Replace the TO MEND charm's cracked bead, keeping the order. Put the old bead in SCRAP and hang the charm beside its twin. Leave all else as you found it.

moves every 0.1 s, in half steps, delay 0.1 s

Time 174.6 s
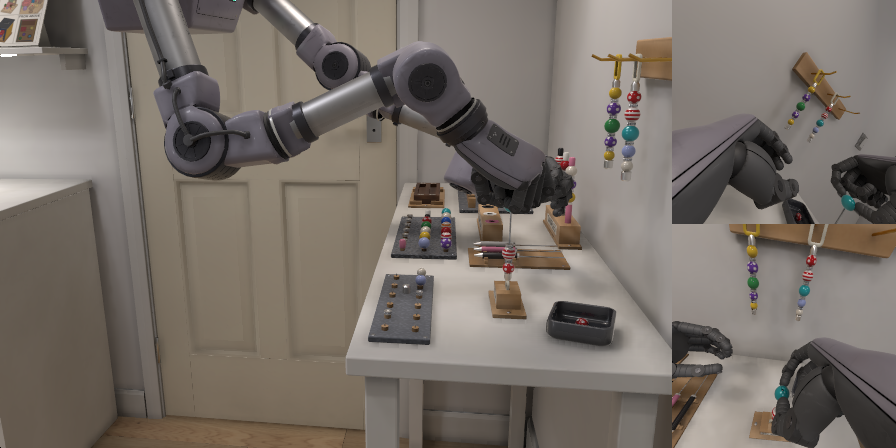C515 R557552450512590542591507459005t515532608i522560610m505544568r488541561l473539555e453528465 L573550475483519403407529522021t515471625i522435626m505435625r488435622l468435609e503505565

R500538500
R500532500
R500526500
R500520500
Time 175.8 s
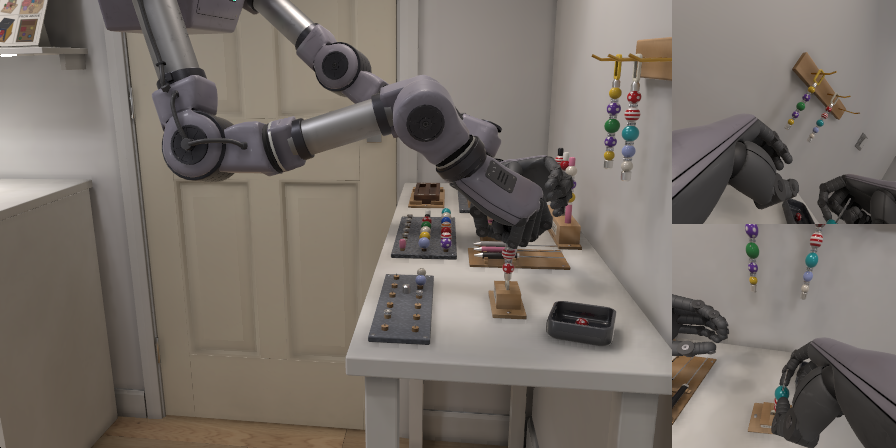C515 R557561450512590542591507459005t515532608i522560610m505544568r488541561l473539555e452529467 L573549475483519403407529522021t515471625i522435626m505435625r488435622l468435609e503505565

Rt500499500i500500501r500500501
Ri500501500r500500501
Rt500499500i500501500
Rt500499500i500502500
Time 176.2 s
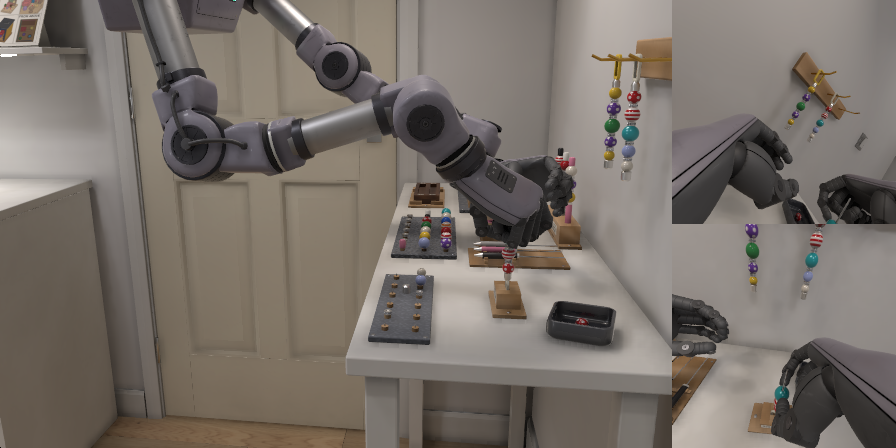C515 R557561450512590542591507459007t515530608i522561610m505544568r488541561l473539555e452529467 L573549475483519403407529522021t515471625i522435626m505435625r488435622l468435609e503505565

Rt500498500i500502500
Rt500497500i500504500
Rt500498500m500500503r500499502l500499502
Rm500500504r500499503l500499503
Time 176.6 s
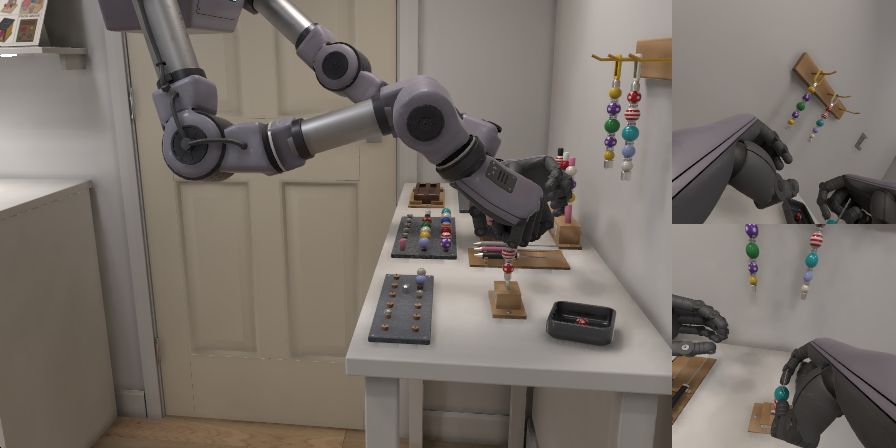C515 R557561450512590542591507459011t515528608i522564610m505544568r488541561l473539555e452529467 L573550475483519403407529522021t515471625i522435626m505435625r488435622l468435609e503505565

Rm500500504r500499503l500499503
R499500489m500500503r500500503l500500502
R495498473
R477496464r500500501l500500501
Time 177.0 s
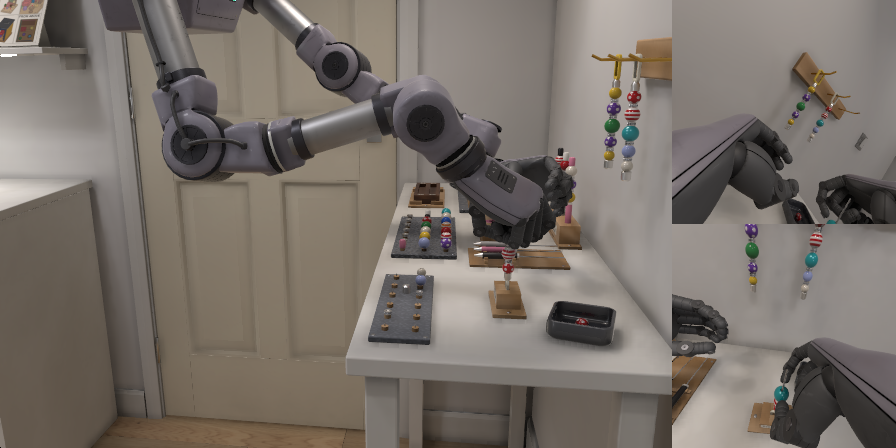C515 R556561449512590542591507459012t515528608i523565610m505543573r489540565l473538559e452529464 L573550475483519403407529522021t515471625i522435626m505435625r488435622l468435609e503505565

R455494469i500499500m500500501
R432502477t501504500i500496499
R416508485t501505500i500495500
R409518481
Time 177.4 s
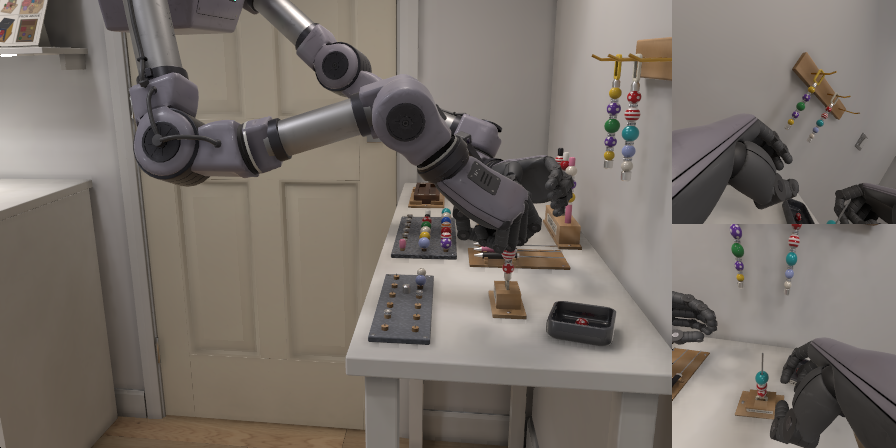C515 R546561443512590542591507459009t515530608i522563610m505543574r489540566l473538559e437528456 L573549475483519403407529522021t515471625i522435626m505435625r488435622l468435609e503505565

R412528473t500500499i500498499m500500499r500500499
R417532466t500501499i500498498m500500497r500500497l500500498
R417534466t499500500i500499500m500501500r500500501l500500501
R422532470t500499500i500499500m500500501r500500501l500500501
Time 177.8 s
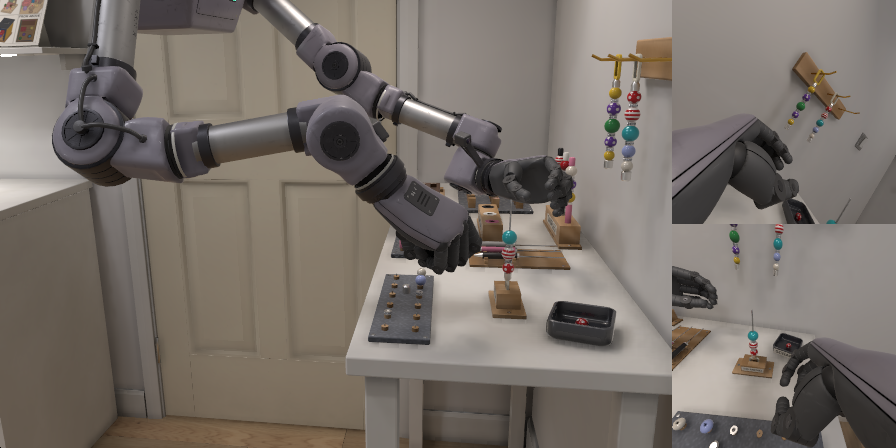C515 R527567437512590542591507459004t516532608i522560608m505544573r489540564l473538558e416521444 L573549475483519403407529522021t515471625i522435626m505435625r488435622l468435609e503505565

R429530471t500501500i500498500m500500499r500500499l500500499
R450530481t500501500i500501500m500500501r500500501l500500499
R471534492m500500501r500500501l500500501
R487528502l500500501
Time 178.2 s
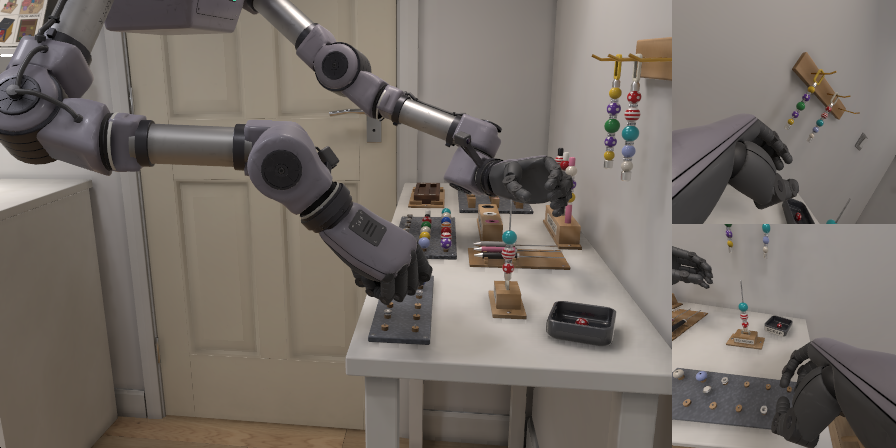C515 R513573432512590542591507459004t515533608i522559609m505544574r489540565l473538559e405515439 L573550475483519403407529522021t515471625i522435626m505435625r488435622l468435609e503505565

hold
R500502500500498500500
hold
hold
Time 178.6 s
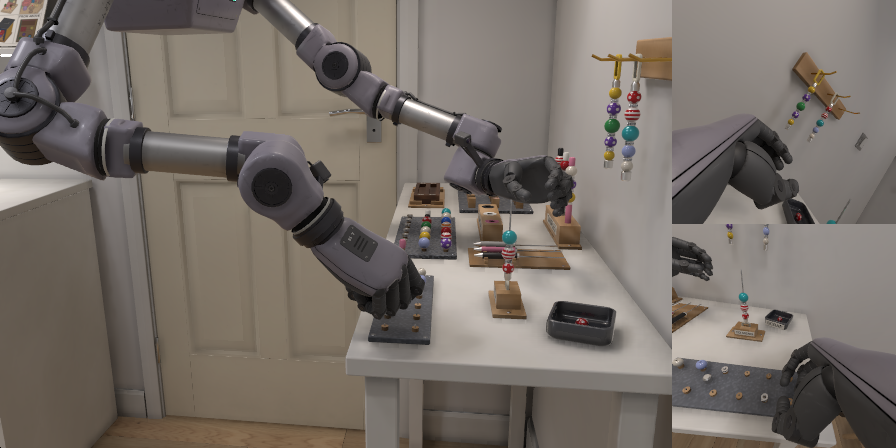C515 R512576433512590542591507459004t515533608i522560609m505544574r489540566l473538560e405515440 L573549475483519403407529522021t515471625i522435626m505435625r488435622l468435609e503505565

R501500502
R507510514
R513522525
R511524526
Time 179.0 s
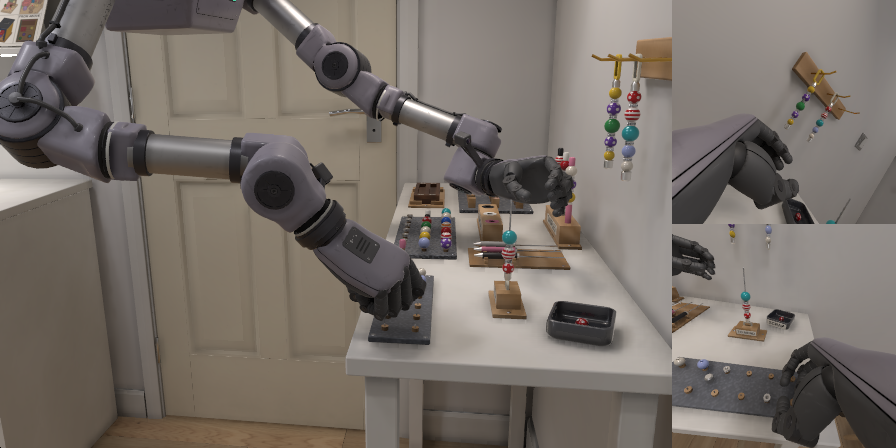C515 R514578435512590542591507459004t515533608i522560609m505544574r489540566l473538560e407519444 L573549475483519403407529522021t515471625i522435626m505435625r488435622l468435609e503505565

R505520518
R500514509
R500510504
hold
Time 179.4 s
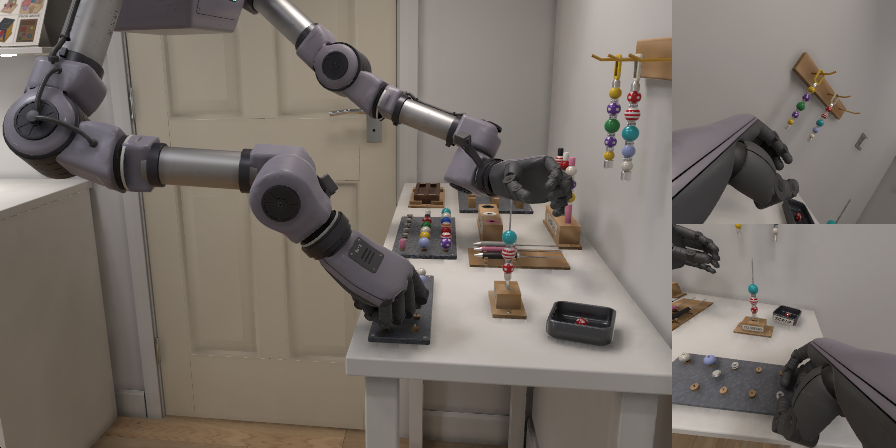C515 R514582438512590542591507459004t515533608i522560609m505544574r489540566l473538560e408522448 L573550475483519403407529522021t515471625i522435626m505435625r488435622l468435609e503505565

hold
R500500500t500502500i500499500
Rt500505500i499496500
hold
Ri500496500
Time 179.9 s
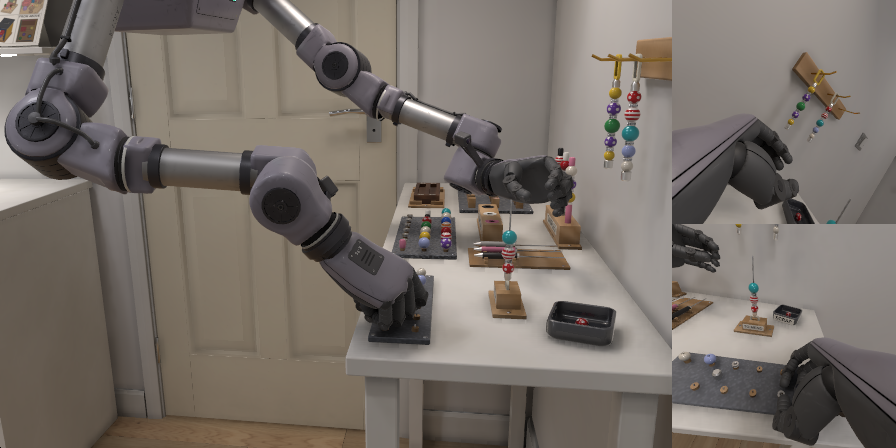C515 R514582438512590542591507459000t515536608i522557609m505544574r489540566l473538560e408522448 L573550475483519403407529522021t515471625i522435626m505435625r488435622l468435609e503505565

Rt500498500i499495500
hold
Rt500500499i500500499
Rt501503499i500500499m500500498r500500498l500500498
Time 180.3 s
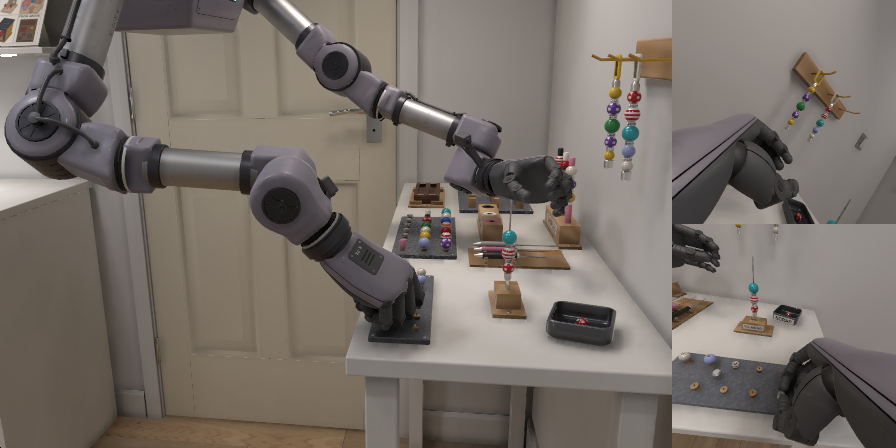C515 R515582438512590542591507459000t515534608i521554609m505544574r489540566l473538560e408522448 L573549475483519403407529522021t515471625i522435626m505435625r488435622l468435609e503505565

Rm500500497r500500497
Rt501503499i500498499m500500497r500500497l500500497
Rm500500497r500500497
Rm500500497r500501498l500501498
Rr500501498
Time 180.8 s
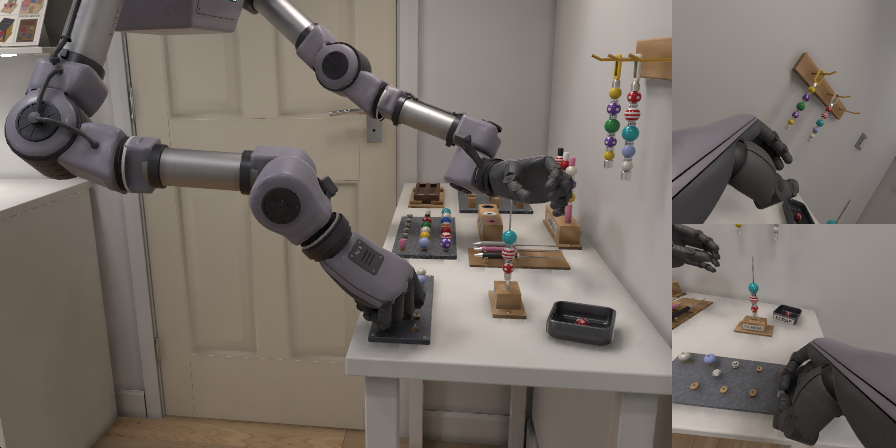C515 R514582438512590542591507459000t516536608i522555609m505544569r489541562l473538556e408522448 L573550475483519403407529522021t515471625i522435626m505435625r488435622l468435609e503505565

R500498500
R500488500
R500476500
R508464503
R519454506
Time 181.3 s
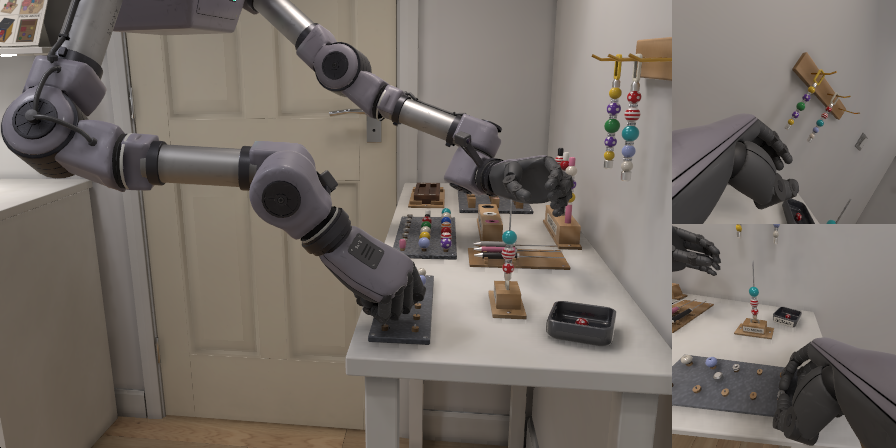C515 R514579438512590542591507459000t516536608i522555609m505544569r488541561l473539555e408520446 L573549475483519403407529522021t515471625i522435626m505435625r488435622l468435609e503505565

R534444514
R546440519
R558434524
R565428525
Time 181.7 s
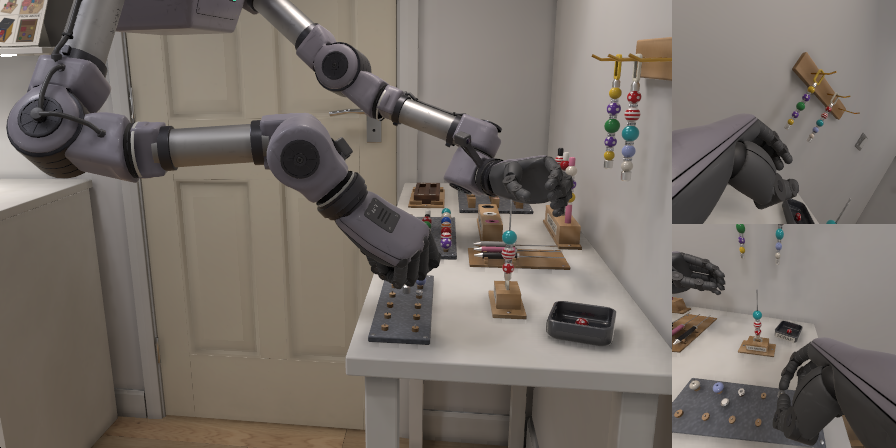C515 R522567441512590542591507459000t516536608i522555609m505544569r488541561l473539555e415523447 L573550475483519403407529522021t515471625i522435626m505435625r488435622l468435609e503505565

R567424526
R565424525
R565428525
R563440522
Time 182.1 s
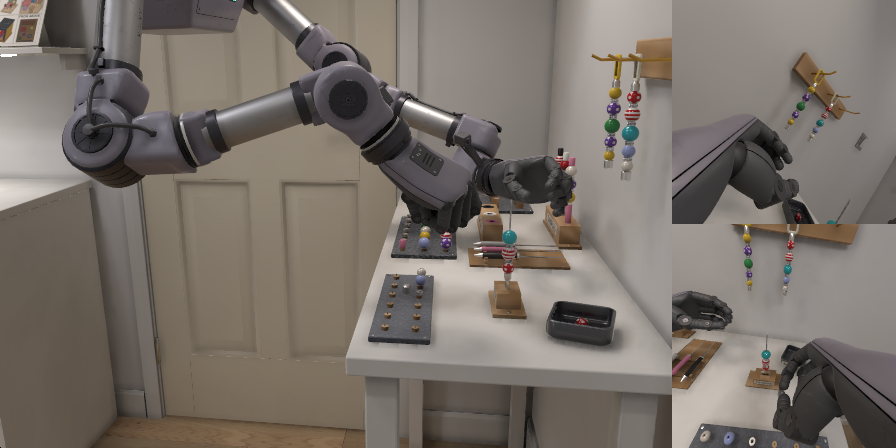C515 R537550447512590542591507459000t516536608i522555609m505544569r488541561l473539555e433527452 L573550475483519403407529522021t515471625i522435626m505435625r488435622l468435609e503506565

R562464515
R564482510
R558498508
R547506505500502500500
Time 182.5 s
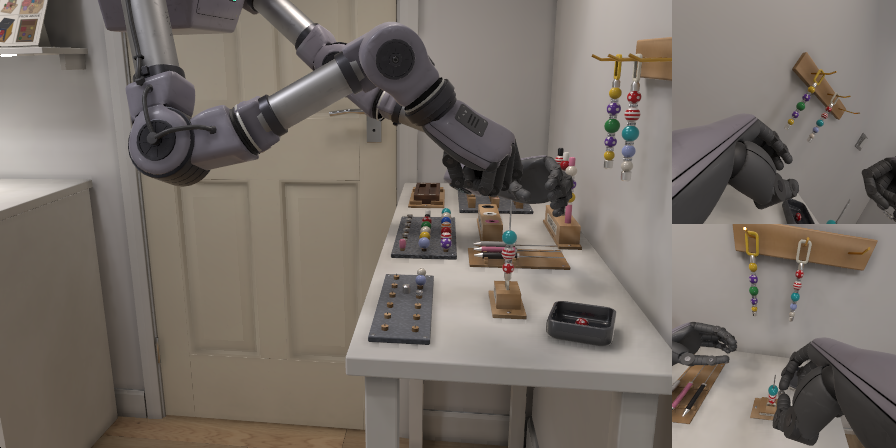C515 R550543450512590543591507460000t516536608i522555609m505544569r488541561l473539555e449528460 L573549475483519403407529522021t515471625i522435626m505435625r488435622l468435609e503505565

R533512503
R521514502
R510510502
hold
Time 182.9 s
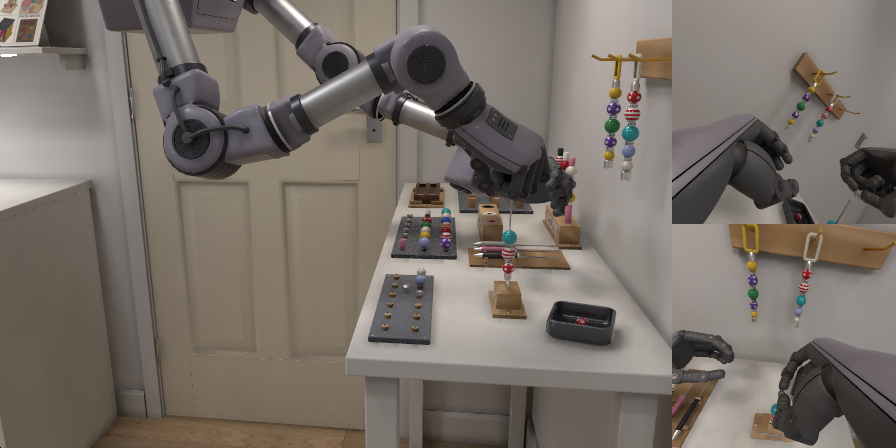C515 R557546450512590543591507459000t516536608i522555609m505544569r488541561l473539555e454527463 L573550475483519403407529522021t515471625i522435626m505435625r488435622l468435609e503505565

Rt500502500m500500499
hold
hold
R500504500
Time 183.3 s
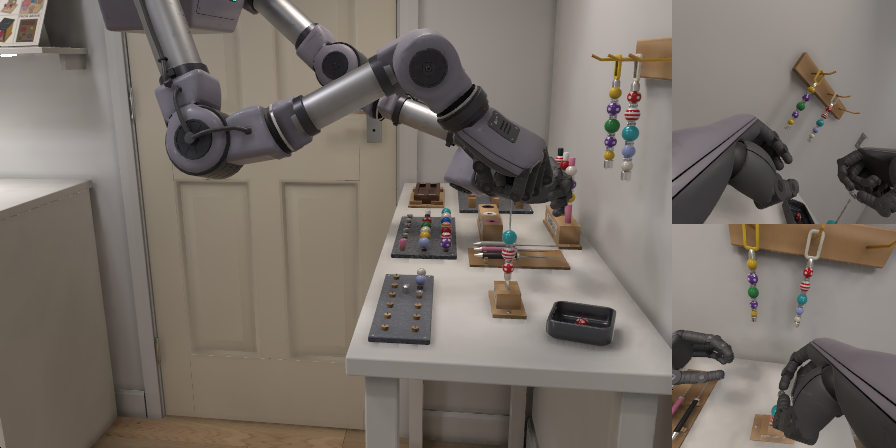C515 R557546450512590543591507459000t515536609i522555609m505544568r488541561l473539555e454527463 L573550475483519403407529522021t515471625i522435626m505435625r488435622l468435609e503505565

R500506500
R500508500
R500508500
R500510500
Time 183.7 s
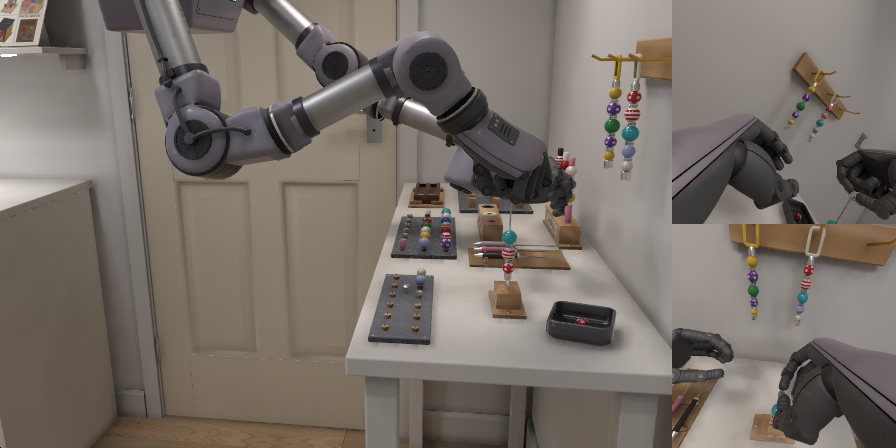C515 R557547450512590542591507459000t515536609i522555609m505544568r488541561l473539555e454528464 L573549475483519403407529522021t515471625i522435626m505435625r488435622l468435609e503505565

R500516500
R500524500
R500528500
R500530500
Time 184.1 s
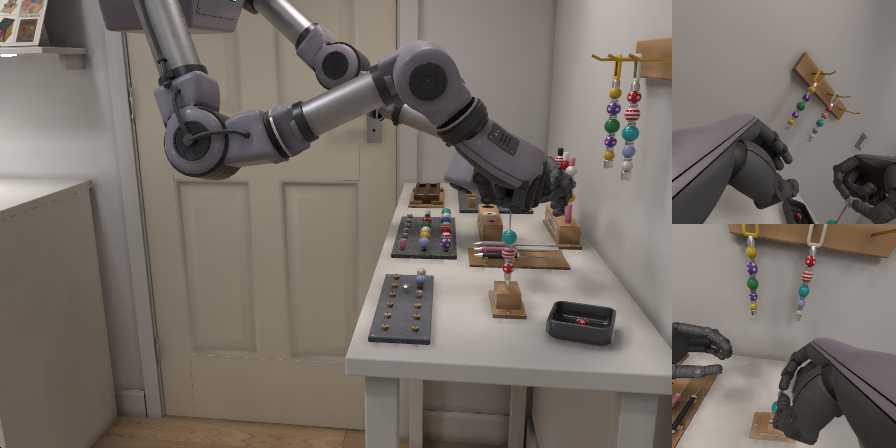C515 R557551450512590543591507459000t515536609i522555609m505544568r488541561l473539555e453528464 L573549475483519403407529522021t515471625i522435626m505435625r488435622l468435609e503505565

R498530501
R500526500
R500518500
R500508500
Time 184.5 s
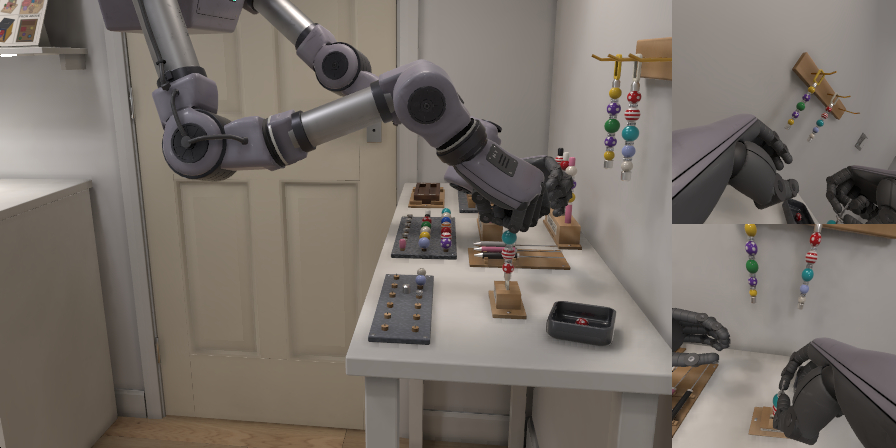C515 R557557450512590543591507459000t515536609i522555609m505544568r488541561l473539555e453529465 L573550475483519403407529522021t515471625i522435626m505435625r488435622l468435609e503505565

hold
hold
Rt500503498
Rt500502499
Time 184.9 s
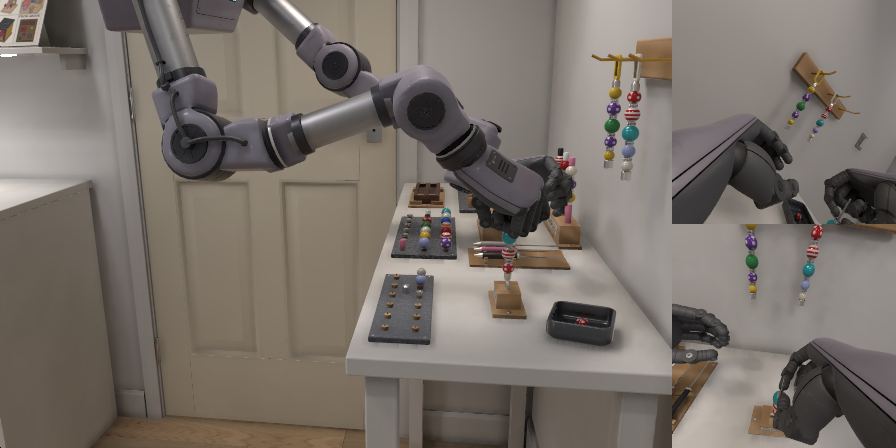C515 R557558450512590542591507459000t515536609i522555609m505544568r488541561l473539555e452529466 L573549475483519403407529522021t515471625i522435626m505435625r488435622l468435609e503505565

Rt500501500i500499500
Rt500499500i500501500
hold
Rt500498500i500502500
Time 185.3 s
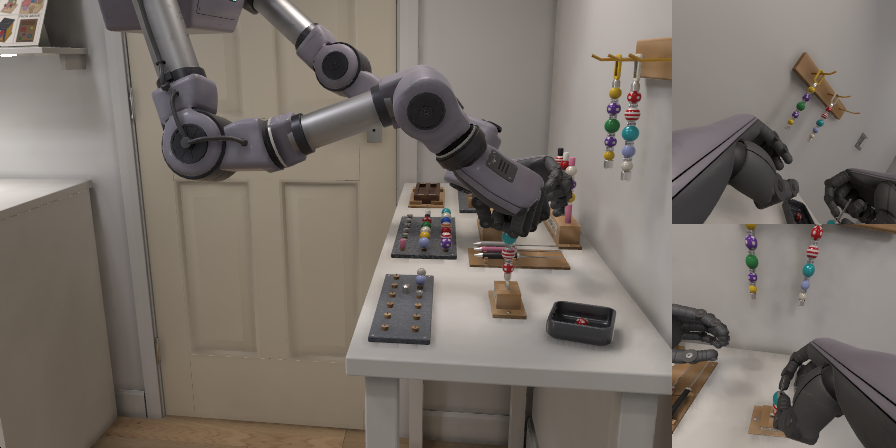C515 R557558450512590542591507459000t515535609i522555609m505544568r488541561l473539555e452529466 L573549475483519403407529522021t515471625i522435626m505435625r488435622l468435609e503505565

Rt500497500i500505500m500500503r500499502l500500502
Rm500500504r500499504l500499503
Rm500500505r500499504l500499503
R501500497r500500503
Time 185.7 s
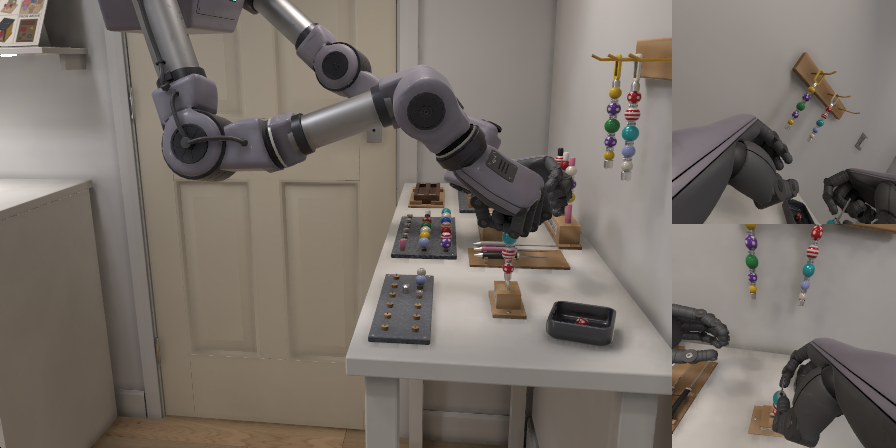C515 R557558450512590542591507459004t515533609i522560609m505544571r489540564l473538558e452529466 L573549475483519403407529522021t515471625i522435626m505435625r488435622l468435609e503505565

R498498483t500497500i500503501m500500502l500500501
R490496467
R466496464m500500501
R442498474t501499500i500501500
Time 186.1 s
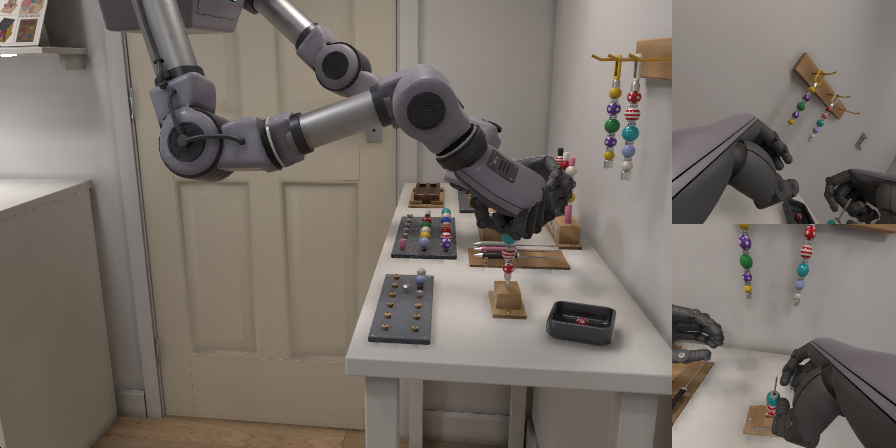C515 R555557446512590542591507459008t515530608i522562610m505544574r489540566l473538559e449528460 L573549475483519403407529522021t515471625i522435626m505435625r488435622l468435609e503505565

R424512501
R419526526
R425540543
R432550551500498500500
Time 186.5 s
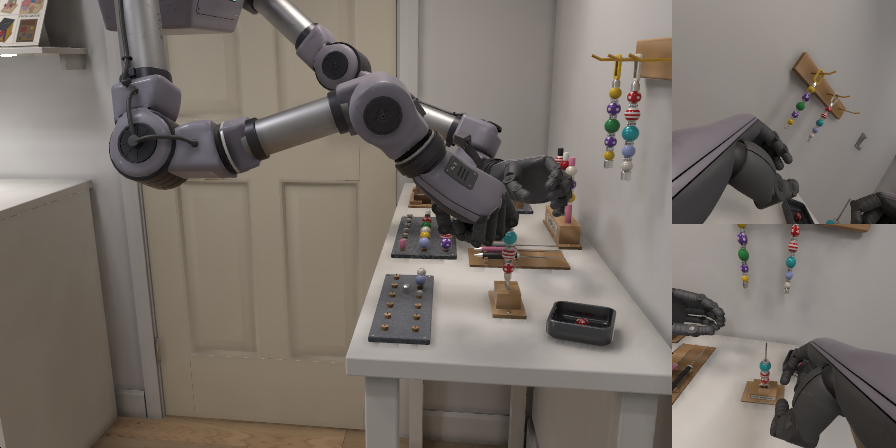C515 R539561447512590542591507459009t516529608i522563610m505544574r489540566l473538559e430530459 L573549475483519403407529522021t515471625i522435626m505435625r488435622l468435609e503505565

R443550552
R452548547
R468544534
R483538520
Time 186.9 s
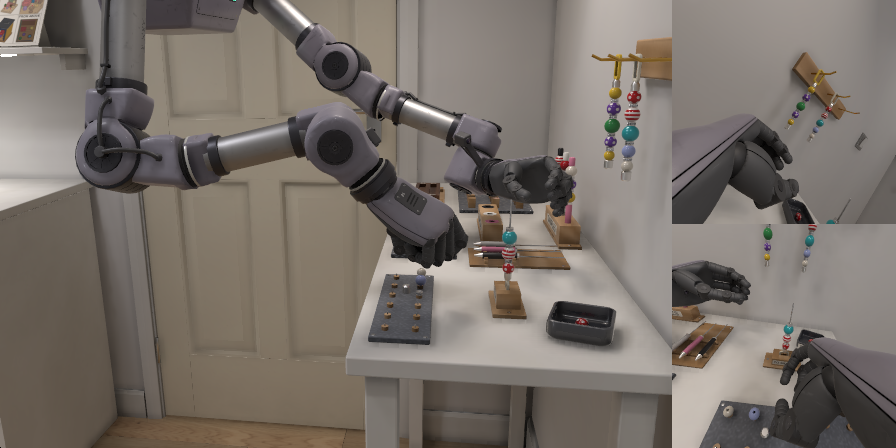C515 R528571458512590542591507459009t516529608i522563610m505544574r489540566l473538559e420533469 L573550475483519403407529522021t515471625i522435626m505435625r488435622l468435609e503505565

R496522509
hold
hold
hold
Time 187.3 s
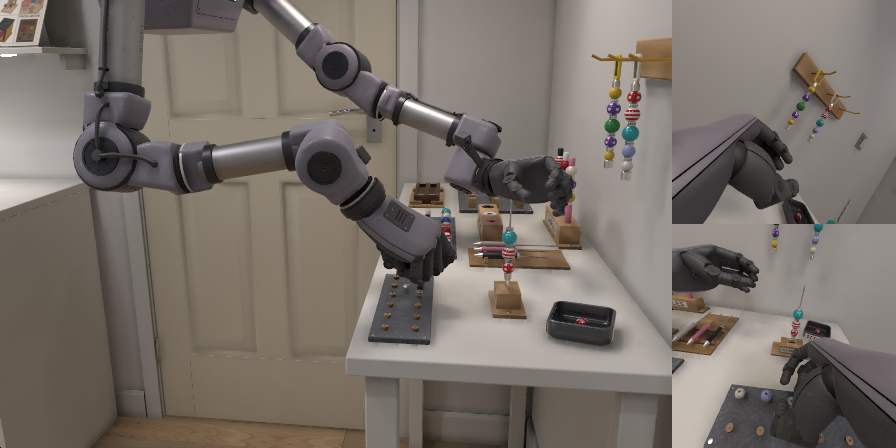C515 R526575460512590542591507459009t516529608i522563610m505544574r489540566l473538559e419533471 L573549475483519403407529522021t515471625i522435626m505435625r488435622l468435609e503505565

R509510513
R514522527
R512526528
R504522516
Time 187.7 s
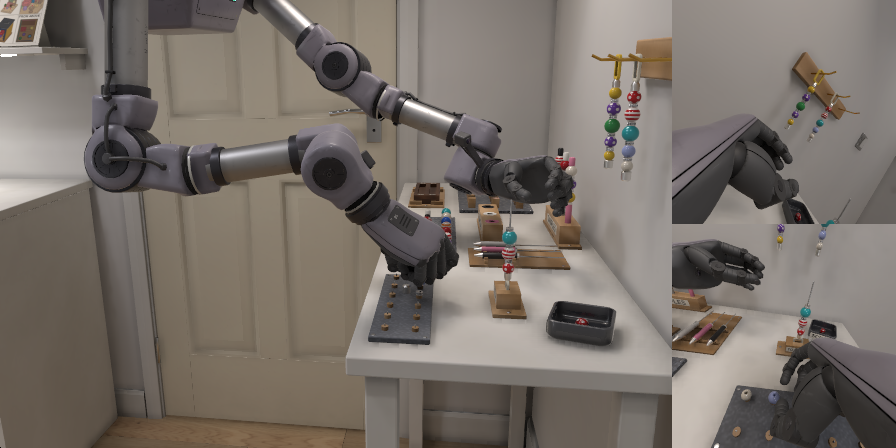C515 R529579464512590542591507459009t516529608i522563610m505544574r489540566l473538559e422534477 L573550475483519403407529522021t515471625i522435626m505435625r488435622l468435609e503505565

R501514506
R502508504
R501504502
hold
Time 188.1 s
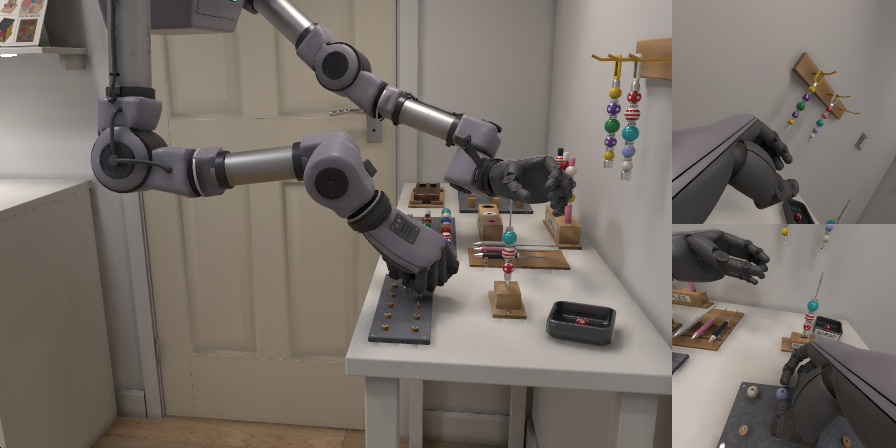C515 R529581465512590542591507459009t516529608i522563610m505544574r489540566l473538559e423535478 L573549475483519403407529522021t515471625i522435626m505435625r488435622l468435609e503505565

hold
R500500500t500503500i500498500
Rt500506500i500495500
Ri500495500
Ri500495500
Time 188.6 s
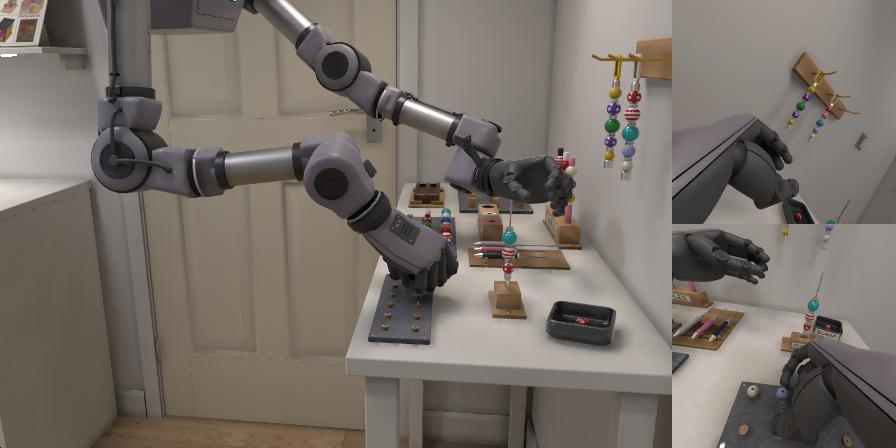C515 R529581465512590542591507459003t516533609i522560610m505544574r489540566l473538559e423535478 L573549475483519403407529522021t515471625i522435626m505435625r488435622l468435609e503505565

Rt500498499i500499499
Rt500500498i500498498m500500498r500500499l500500499
Rm500500497r500500497l500500498
Rt501503499i500498499m500500497l500500497
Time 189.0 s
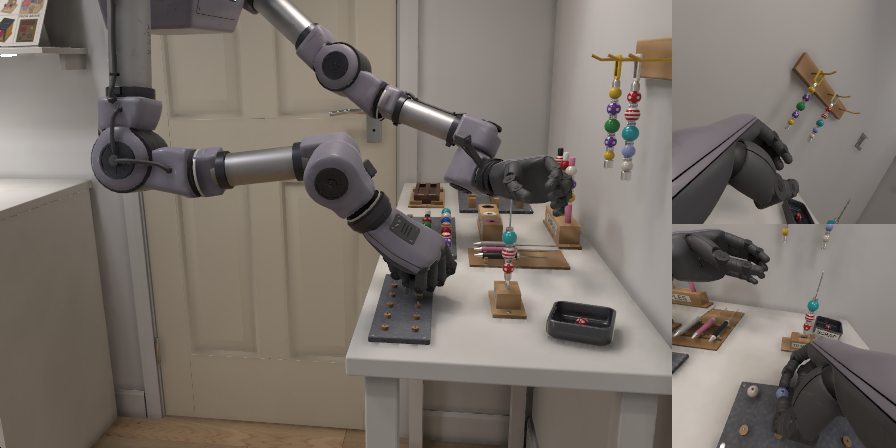C515 R529581465512590542591507459003t516533608i522558609m505544573r489540565l473538559e423535478 L573550475483519403407529522021t515471625i522435626m505435625r488435622l468435609e503505565

Rt500502500m500500497r500500497
Rm500500497r500501498l500501498
hold
R500498500
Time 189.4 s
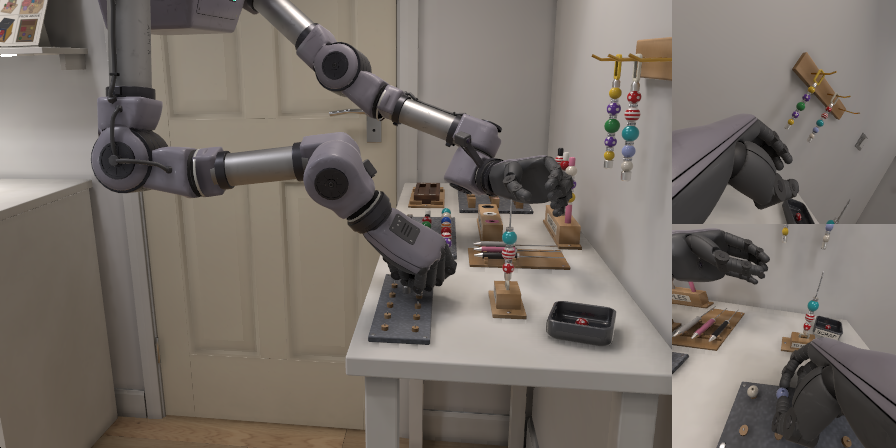C515 R529581465512590542591507459003t515533608i522558609m505544569r489541561l473538556e423535478 L573549475483519403407529522021t515471625i522435626m505435625r488435622l468435609e503505565

R500490500r500500499
R500478500
R503464496
R509456491
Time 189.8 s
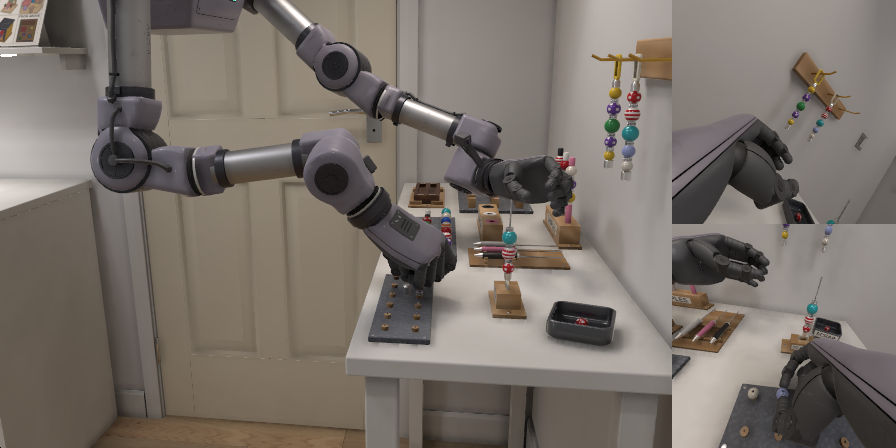C515 R529578465512590542591507459003t515533608i522558609m505544569r488541560l473539555e422535478 L573550475483519403407529522021t515471625i522435626m505435625r488435622l468435609e503505565

R518448482
R525438474
R529432469
R534422465
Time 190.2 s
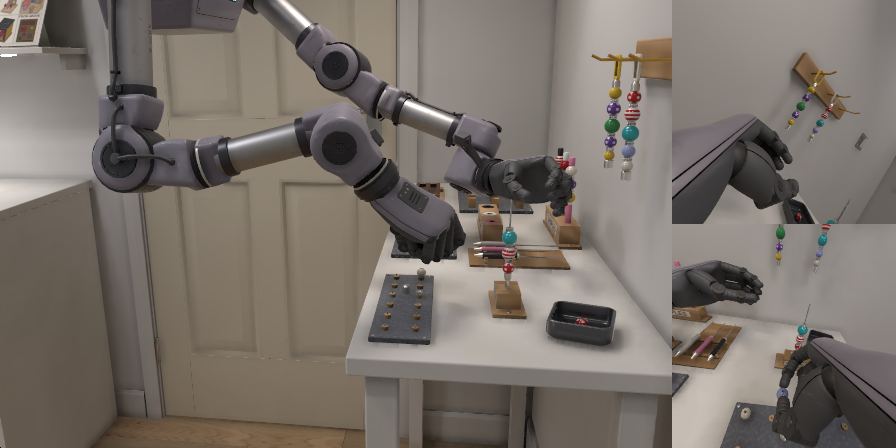C515 R533566461512590542591507459003t515533608i522558609m505544569r488541560l473539555e427533470 L573550475483519403407529522021t515471625i522435626m505435625r488435622l468435609e503505565

R534420462
R534422462
R537428467
R541440475
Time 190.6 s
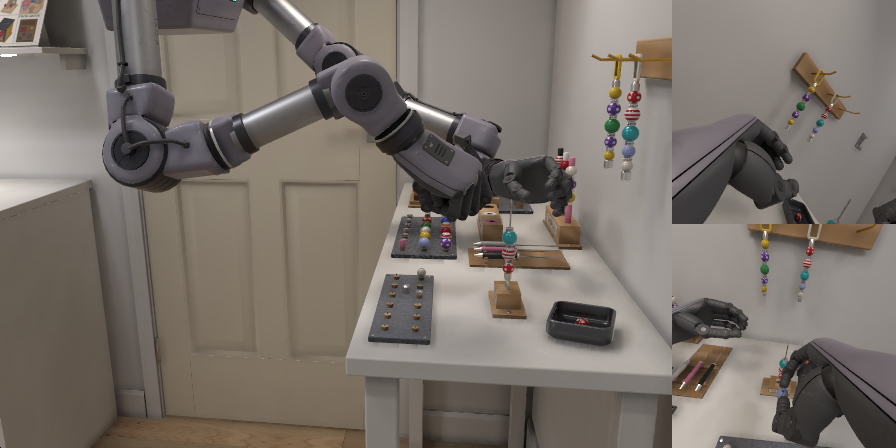C515 R540549452512590542591507459003t515533608i522558609m505544569r488541560l473539555e437529459 L573550475483519403407529522021t515471625i522435626m505435625r488435622l468435609e503505565

R550464488
R555488497
R552502505
R543508505
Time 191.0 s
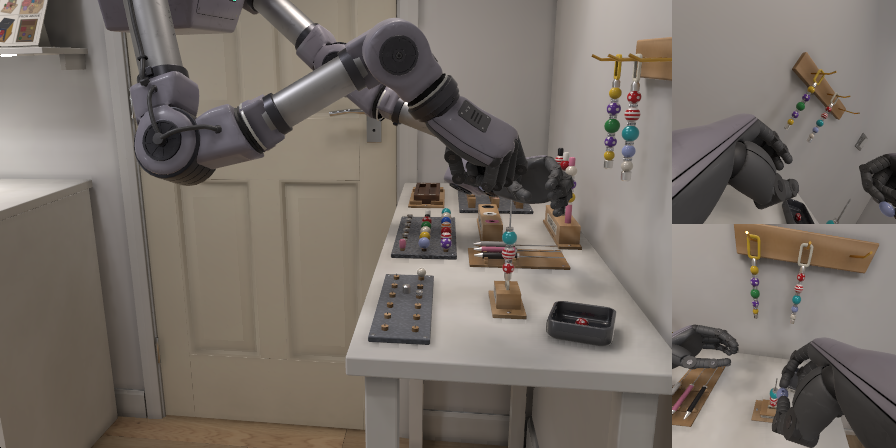C515 R551543450512590543591507460003t515533608i522558609m505544569r488541560l473539555e450528460 L573550475483519403407529522021t515471625i522435626m505435625r488435622l468435609e503506565

R529512503
R519514502
hold
hold
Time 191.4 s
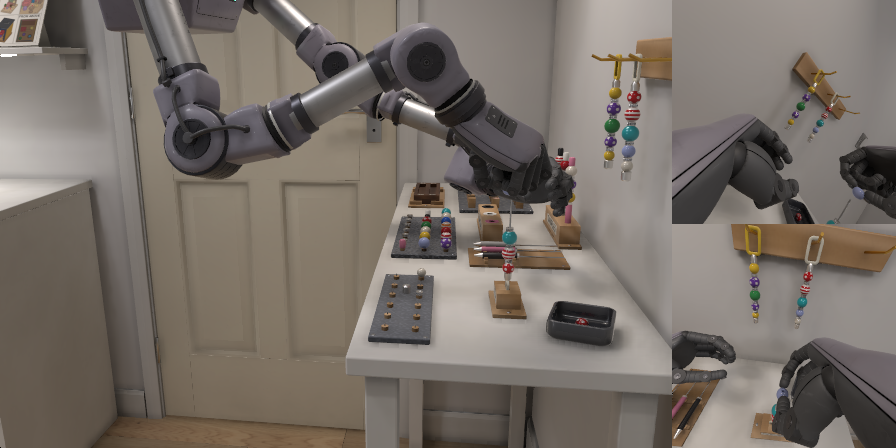C515 R556545451512590543591507460003t515533608i522558609m505544569r488541560l473539555e455527463 L573550475483519403407529522021t515471625i522435626m505435625r488435622l468435609e503505565

hold
R500500500
hold
R502504499
R502506499
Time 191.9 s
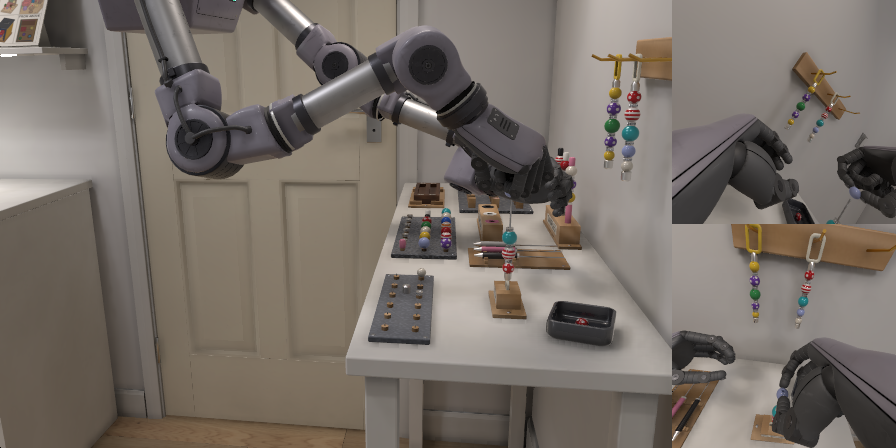C515 R557545451512590542591507460003t515533608i522558609m505544569r488541560l473539555e455527463 L573549475483519403407529522021t515471625i522435626m505435625r488435622l468435609e503505565

R502506499
R500506500
R500510500
R500516500
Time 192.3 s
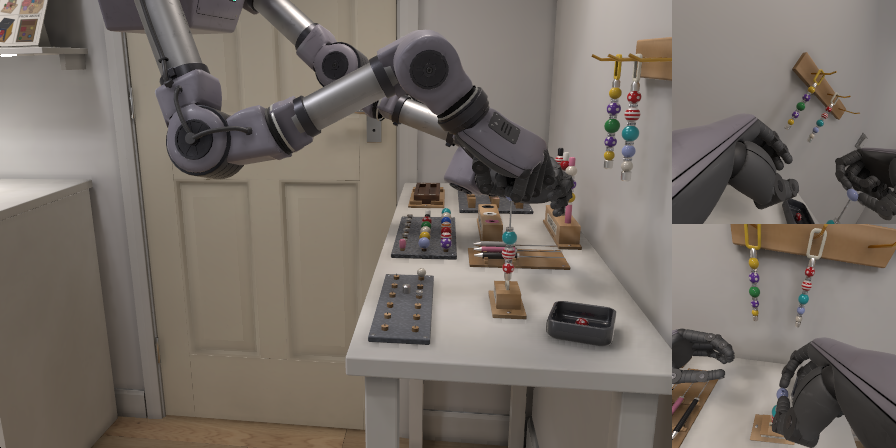C515 R557547450512590542591507460003t515533608i522558609m505544569r488541560l473539555e454527464 L573549475483519403407529522021t515471625i522435626m505435625r488435622l468435609e503505565

R500520500
R500524500
R498528501
R498528501
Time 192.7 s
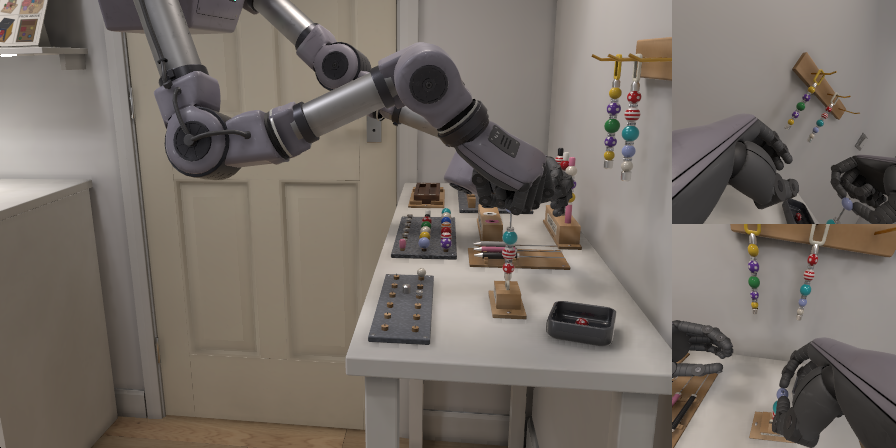C515 R557552450512590542591507460003t515533608i522558609m505544569r488541560l473539555e453528465 L573549475483519403407529522021t515471625i522435626m505435625r488435622l468435609e503505565

R500524500
R500516500
R500508500
hold
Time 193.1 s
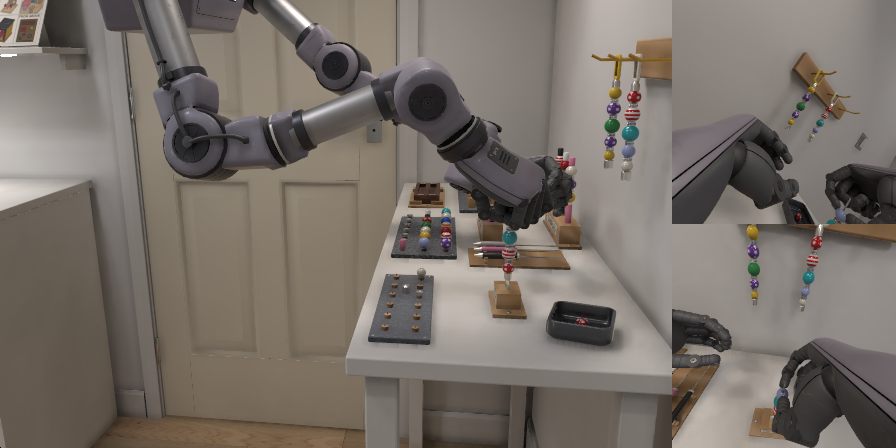C515 R557556451512590542591507460003t515533608i522558609m505544569r488541560l473539555e453529465 L573549475483519403407529522021t515471625i522435626m505435625r488435622l468435609e503505565

Rt501503499
hold
hold
hold
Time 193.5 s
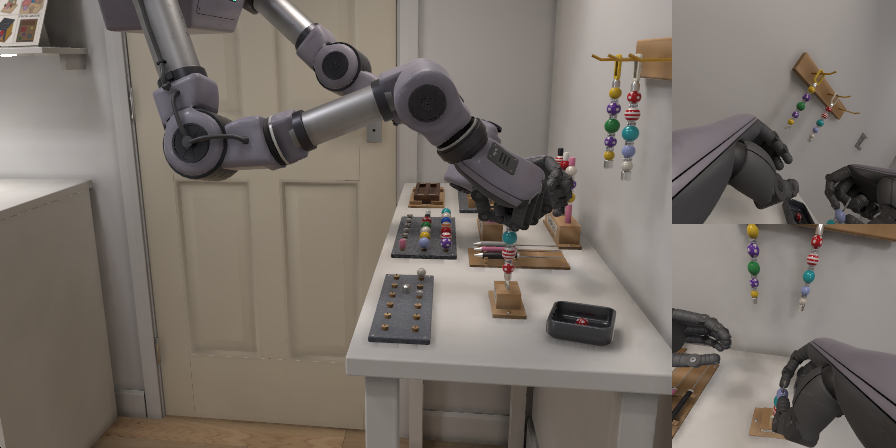C515 R557556450512590542591507459003t515533608i522558609m505544569r488541560l473539555e453529465 L573550475483519403407529522021t515471625i522435626m505435625r488435622l468435609e503505565

hold
hold
hold
hold
